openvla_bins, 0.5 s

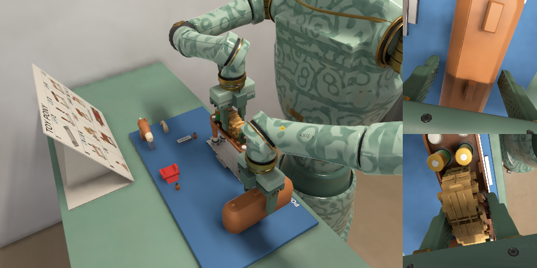R 89 -33 819, 9 76 64, 88 -36 30, 41. L 141 157 725, 9 76 65, 51 52 -68, 74. Base. Camera 657, -8 -76 -64

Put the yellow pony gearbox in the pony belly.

128 128 128 128 128 128 72 129 135 134 128 128 128 172 128 128 128
